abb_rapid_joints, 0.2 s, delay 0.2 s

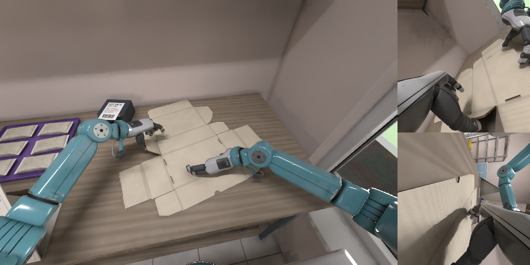R joints 28 41 -45 103 73 -37 -96, 480 -111 10, 68 22 -70, -28 96 3, 96, tips 15 -24 116, 21 119 116, 4 119 118. L joints 46 20 -36 78 62 -53 -32, 593 73 57, 16 -23 -96, -56 78 -28, 50, tips 15 -1 124, 15 -91 126, 6 -43 74. Torso joints 302. Base. Head -11 48. Camera 146 -15 556, 66 -13 -74, -20 -98 0
T_ROB_R: MoveAbsJ [27.6,41.1,-45.1,103.2,73.5,-37.1,-95.6], vmax, fine, tool0;
T_ROB_R: g_MoveTo 96.0;
T_ROB_R: Set_thumb [15.4,-24.2,115.8];
T_ROB_R: Set_index [21.1,119.1,116.4];
T_ROB_R: Set_middle [4.0,118.7,117.9];
T_ROB_L: MoveAbsJ [45.6,19.7,-36.4,77.9,61.9,-52.6,-32.2], vmax, fine, tool0;
T_ROB_L: g_MoveTo 50.5;
T_ROB_L: Set_thumb [15.0,-1.5,124.0];
T_ROB_L: Set_index [14.7,-90.5,125.6];
T_ROB_L: Set_middle [6.0,-43.4,74.3];
Set_torso [302.2];
Set_base [0.0,0.0,0.0];
Set_head [-11.4,47.8];

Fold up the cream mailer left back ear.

T_ROB_R: MoveAbsJ [27.1,40.6,-45.3,101.6,76.7,-36.6,-98.3], vmax, fine, tool0;
T_ROB_R: Set_thumb [27.4,-21.2,116.8];
T_ROB_R: Set_index [23.1,116.5,116.5];
T_ROB_R: Set_middle [4.0,118.8,117.8];
T_ROB_L: MoveAbsJ [43.5,18.7,-34.3,79.7,64.7,-47.6,-35.0], vmax, fine, tool0;
T_ROB_L: g_MoveTo 47.7;
T_ROB_L: Set_thumb [15.3,-3.8,124.2];
T_ROB_L: Set_index [14.8,-90.0,125.2];
T_ROB_L: Set_middle [6.0,-42.8,74.1];
Set_base [0.0,-0.1,0.0];
Set_head [-11.3,47.8];
